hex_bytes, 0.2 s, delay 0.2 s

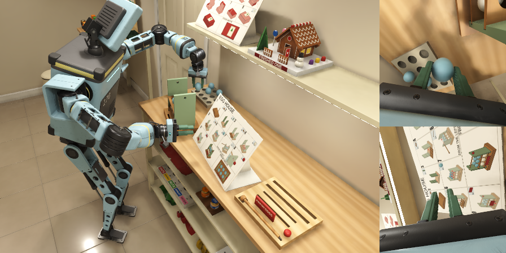R 17 835 1143, 99 4 15, -4 100 0, 20. L 64 838 1619, 5 99 12, -97 2 24, 42. Base. Camera 999, 1 58 81, 100 -1 0

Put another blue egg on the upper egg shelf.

800800800800800800D3A9967CB6FA7F37C9775A49800800800
